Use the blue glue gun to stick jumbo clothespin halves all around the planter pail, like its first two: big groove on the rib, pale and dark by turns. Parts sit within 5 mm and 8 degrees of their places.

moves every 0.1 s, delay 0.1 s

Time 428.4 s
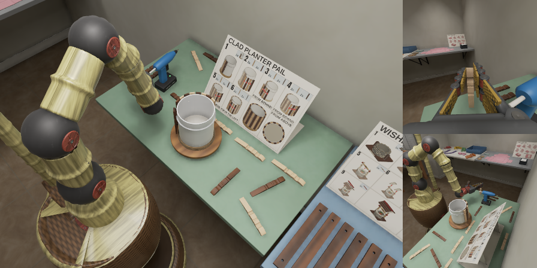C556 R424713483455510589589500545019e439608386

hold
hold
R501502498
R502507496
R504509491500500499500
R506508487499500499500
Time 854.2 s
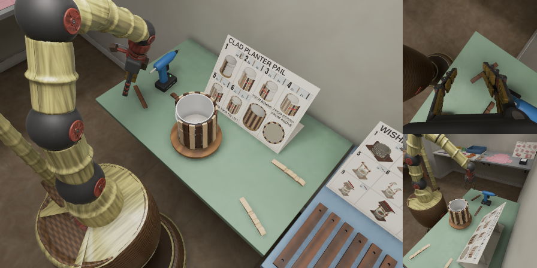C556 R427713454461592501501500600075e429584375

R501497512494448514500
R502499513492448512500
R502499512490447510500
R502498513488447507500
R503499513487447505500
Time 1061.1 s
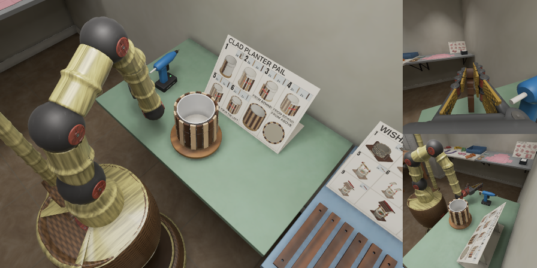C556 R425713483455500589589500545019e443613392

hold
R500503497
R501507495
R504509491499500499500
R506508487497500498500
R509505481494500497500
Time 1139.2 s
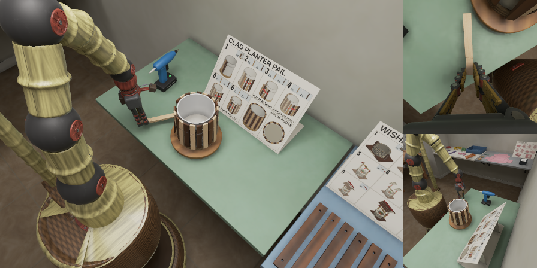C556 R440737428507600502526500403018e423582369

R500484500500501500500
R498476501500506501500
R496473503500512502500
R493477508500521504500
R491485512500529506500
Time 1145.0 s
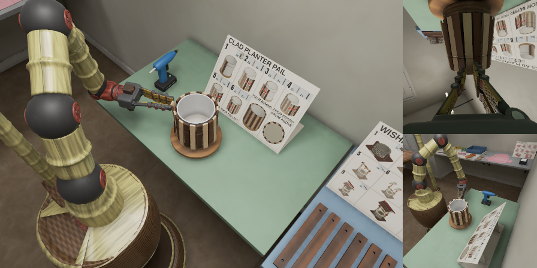C556 R470705421596500473527499596018e408607403

R501499498
R502499498
R502499498
R502498498
R502498498
R502498498
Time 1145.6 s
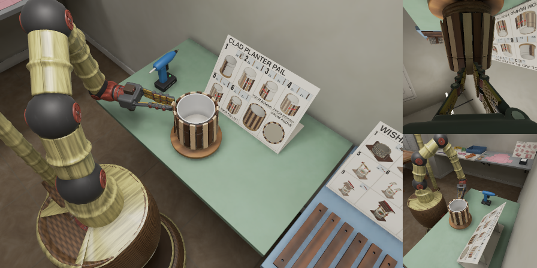C556 R470706421596500473527499596018e408607403

hold
hold
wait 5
R501499498
hold
hold
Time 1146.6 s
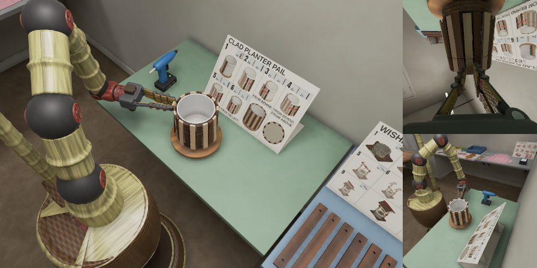C556 R471706421596500473527499596018e409607403

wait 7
R501498499
hold
hold
R500499498
hold
hold
hold
hold
R501498498
hold
hold
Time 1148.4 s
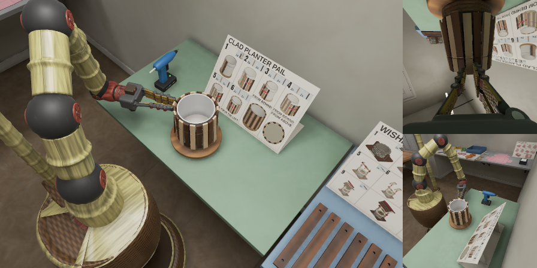C556 R471706421596500473527499596018e409607403

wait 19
R500499499
R499499499
R498498499
R498498499
hold
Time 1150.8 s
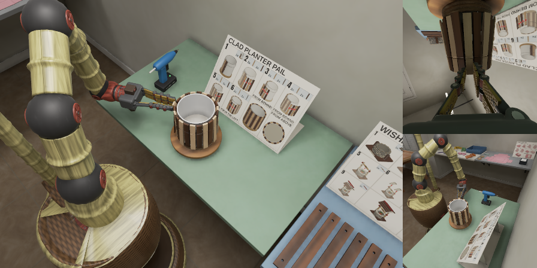C556 R471705421596500473527499596018e409607403

hold
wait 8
R498498499
R495498500
R490499501
R485499503
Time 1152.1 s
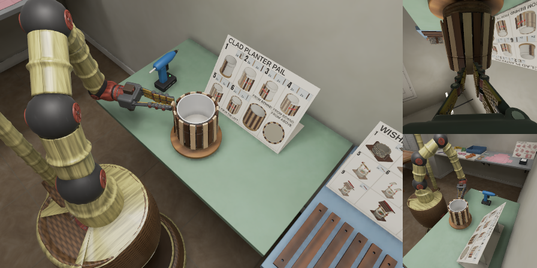C556 R469705421596500473527499596018e408607403

R478499508501497503500
R474500513502493507500
R474501519503488514500
R478503524503483520500
R481503528502479524500
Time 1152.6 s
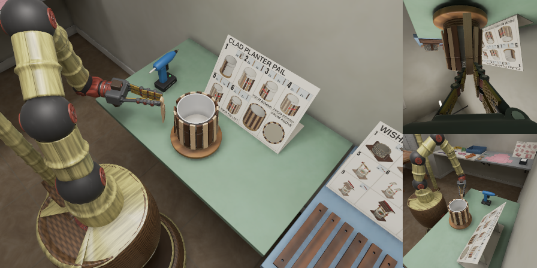C556 R457707429598514485515499599018e401604397

R482504529500478526500
R482505530498477527500
R481505530496477527500
R481506529494477526500
R480507529492477526500
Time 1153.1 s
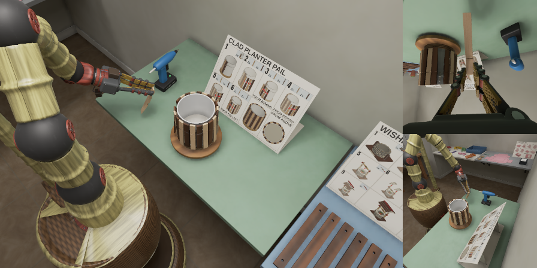C556 R447710444580556520475500597018e407588372

R480512528490477525500
R480517528488477524500
R482520525488479521500
R485519523488482518500
R486518521488483515500
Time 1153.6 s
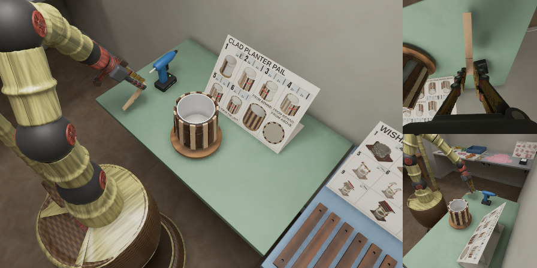C556 R438717458544585530442501582018e414583365

R486518520487483514500
R486519519487483514500
R486521521484482514500
R484524524482480514500
R484527522482481513500
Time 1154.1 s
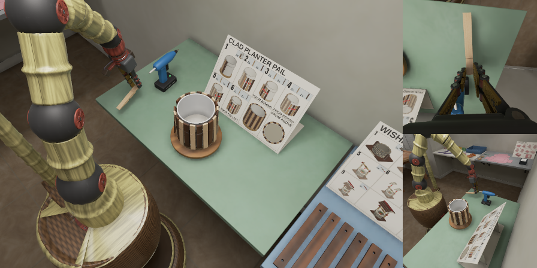C556 R430729471511599512418502557018e418587383

R486529517485485510500
R492527509490491506500
R497523503496496503500
R500515499
R500508497501500500516
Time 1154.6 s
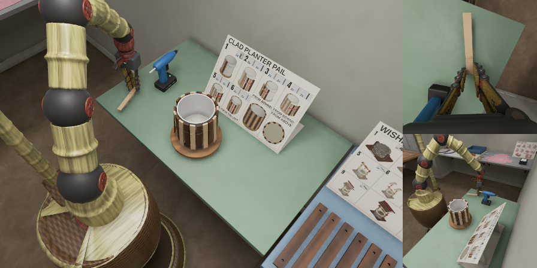C556 R425743478498600494408500540018e421601405

R500502498500500500500
R500500499
hold
hold
hold
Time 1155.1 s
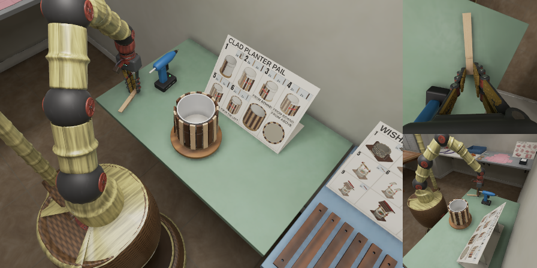C556 R425745478497600494408500540020e421602406

hold
hold
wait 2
R500495499
R500492499
R500487500
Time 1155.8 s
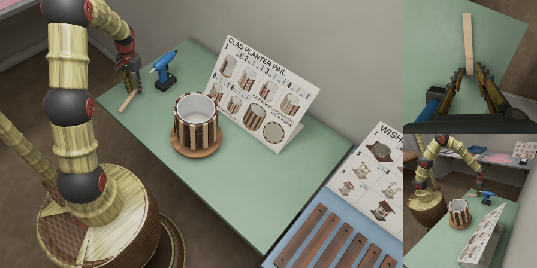C556 R425744478497600494408500540035e421602406

R500484499
R500485499
R500490499
R501495500
hold
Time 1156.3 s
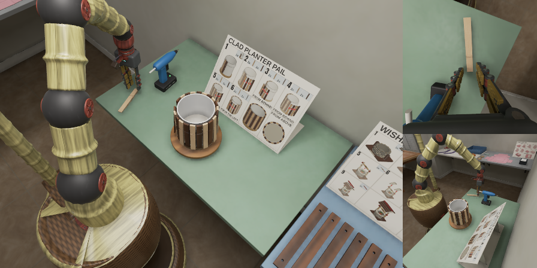C556 R425739478497600494408500540035e421599403

R500498499
hold
hold
R500498498
R501495499500499500500
R502490500499497501500
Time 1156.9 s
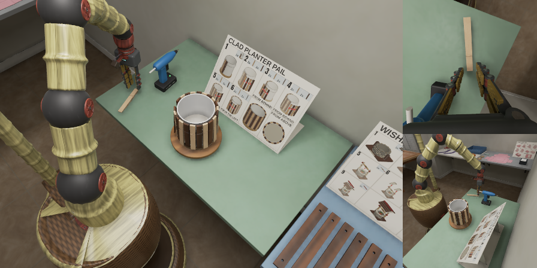C556 R425738478497600494408500540035e421599403

R504484505494490502540
R509479511486481504540
R514479518477471504540
R518482522472464502540
R519484523469460499540
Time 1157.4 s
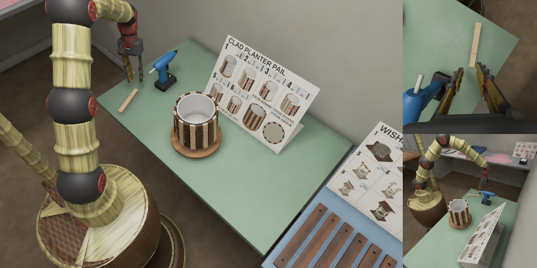C556 R428730483497597475401501515037e423606412

R519483523468459494537
R520482522469458489500
R520483522472458484500
R519483521476462482500
R514486516483471484500
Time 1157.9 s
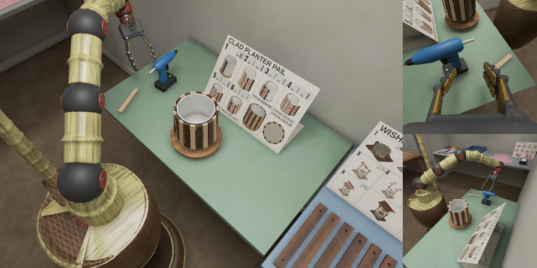C556 R439722496541569440417500444078e414639437

R510491510490481489500
R505495504495490494500
hold
hold
hold
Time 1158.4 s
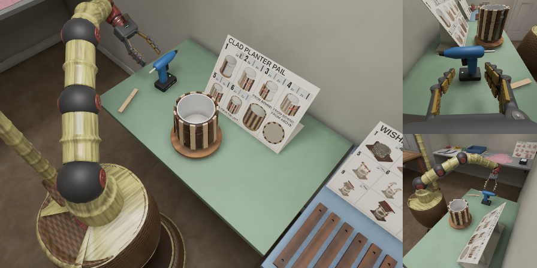C556 R443719501568550446438499422080e406646440

R505502494501499500500
R511506490
R521512483500498500500
R527518479500498500500
R528519477
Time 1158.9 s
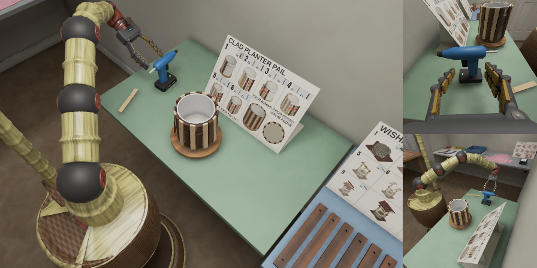C556 R448722498569550447439500421080e408643438

R525516480
R518511485
R510506491
R504501495
hold
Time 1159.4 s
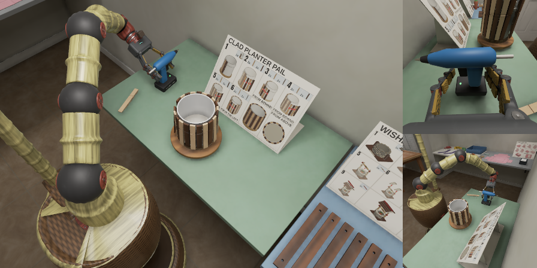C556 R459731489569550448440500420080e414639436

hold
R500498498500499500482
hold
hold
R500498499
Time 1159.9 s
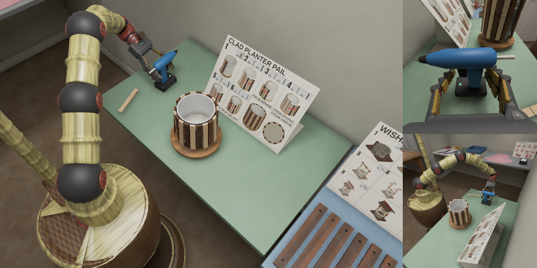C556 R459731489570550449441500420080e414638436

hold
hold
hold
hold
R500498498500500500491
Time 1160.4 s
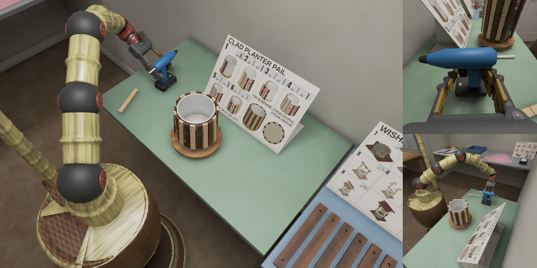C556 R459731489570550448441500420062e414638436

hold
hold
hold
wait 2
R500495499
R500490498500501500500
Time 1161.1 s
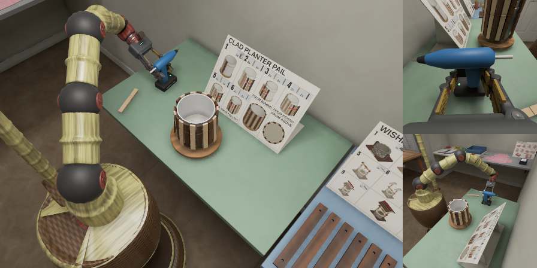C556 R459731489570550448441500420054e414638436

R499483493500503501500
R497480486499506501500
R493482475497510503500
R491487466495515504500
R490489460494518505500
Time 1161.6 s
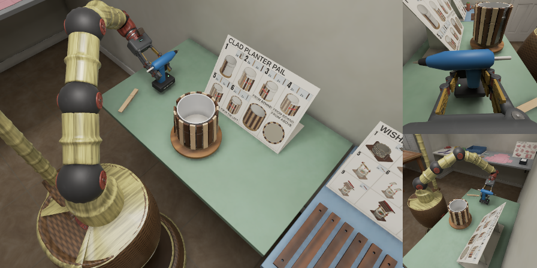C556 R457724482562550440432495427054e415634434

R489490457494519506500
R488489456495520507500
R487489456495520507500
R488490457496520507500
R488491457496520508500
